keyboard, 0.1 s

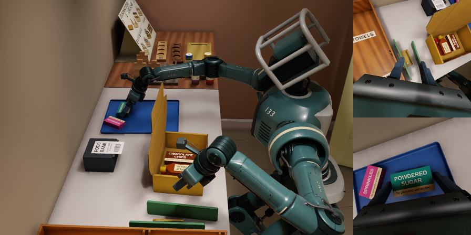R -245 979 1576, -53 84 6, 12 0 99, 110. L 14 781 853, -45 82 36, 62 0 78, 41. Base. Camera 1005, 0 55 84, 100 1 0

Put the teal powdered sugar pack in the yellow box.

R> x3
